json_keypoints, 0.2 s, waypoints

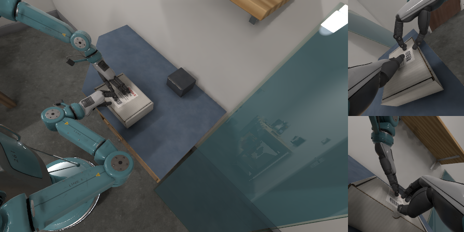R 521 -19 98, 64 -2 -77, 76 -11 64, 18, tips 15 30 124, 21 64 126, 5 63 125. L 576 82 59, 1 1 -100, -29 96 1, 29, tips 55 -104 74, 26 -144 96, 5 -153 101. Base. Camera 385 -418 735, 42 22 -88, 70 -69 16
{"right": {"points": [444.4, -16.2, 190.0, 506.7, -16.8, 85.7, 535.7, -21.1, 110.1], "thumb": [14.9, 30.2, 124.2], "index": [21.1, 63.5, 125.9], "middle": [4.5, 63.1, 124.9]}, "left": {"points": [575.4, 80.8, 178.8, 569.0, 105.7, 59.1, 583.1, 58.4, 58.7], "thumb": [55.4, -104.2, 74.0], "index": [26.4, -143.7, 96.3], "middle": [4.5, -153.4, 101.4]}, "base": [0.0, 0.0, 0.000]}

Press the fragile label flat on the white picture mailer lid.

{"right": {"points": [431.6, -34.5, 210.1, 493.3, -43.2, 105.8, 521.3, -51.6, 130.0], "thumb": [14.7, 29.7, 124.0], "index": [21.2, 63.4, 125.9], "middle": [4.5, 63.2, 124.8]}, "left": {"points": [552.1, 81.8, 173.8, 546.1, 101.9, 54.4, 556.4, 68.9, 53.3], "thumb": [55.7, -104.6, 74.2], "index": [26.9, -143.1, 97.2], "middle": [3.7, -145.1, 109.8]}, "base": [0.3, -0.1, 0.000]}
